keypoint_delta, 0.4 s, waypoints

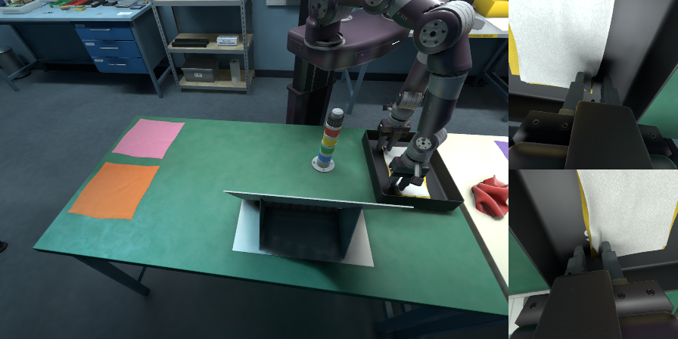R 477 672 485, 1 100 -1, 99 -1 -14, 28. L 509 673 683, 1 100 -1, -99 1 13, 28. Base. Camera 1503, -3 76 65, 100 4 0

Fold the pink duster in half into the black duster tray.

R488467501500499501500499501 L488467503500500499500500499 B500500500
